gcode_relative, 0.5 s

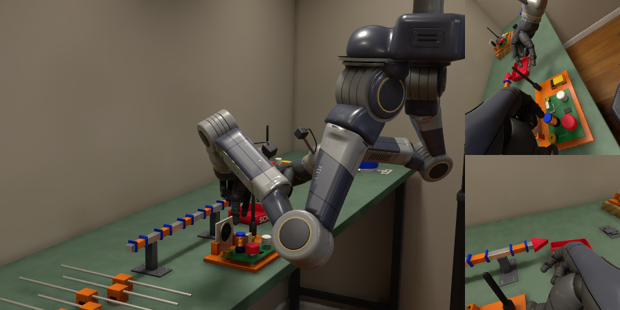R 436 -105 99, 35 54 -77, 83 -55 0, 32, tips 15 15 124, 15 79 125, 6 44 74, -10 40 66, -22 39 59. L 387 142 127, 0 0 -100, -19 98 0, 29, tips 15 -17 124, 15 -78 125, 7 -44 74, -10 -41 66, -22 -39 60. Base. Camera -262 1385 533, 47 -86 -19, -88 -48 1

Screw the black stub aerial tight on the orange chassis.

T1 G91 G1 X1.0 Y-1.3 Z2.0 A0.0 B0.0 C0.0 S32.5
T2 G91 G1 X1.4 Y1.7 Z1.7 A0.4 B0.2 C0.0 S32.5
